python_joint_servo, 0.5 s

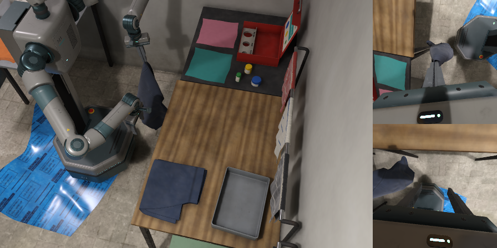R joints 58 44 -77 115 68 -85 74, 505 -184 836, -2 10 -99, -10 -99 -10, 86. L joints 98 41 -106 137 78 -79 24, 455 164 992, 15 0 -99, -95 -28 -14, 2. Torso joints 764. Base. Camera 1029 -1123 2436, -14 53 -84, 97 22 -2
right.servo_j([1.006, 0.764, -1.346, 2.002, 1.187, -1.486, 1.291])
right.gripper.move(0.086)
left.servo_j([1.712, 0.714, -1.843, 2.395, 1.355, -1.384, 0.415])
left.gripper.move(0.002)
torso.move(0.764)
base.move(0.000, 0.000, 0.000)

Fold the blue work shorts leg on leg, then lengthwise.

right.servo_j([0.966, 0.837, -1.294, 2.014, 1.241, -1.407, 1.310])
right.gripper.move(0.081)
left.servo_j([1.739, 0.731, -1.783, 2.366, 1.486, -1.411, 0.689])
left.gripper.move(0.000)
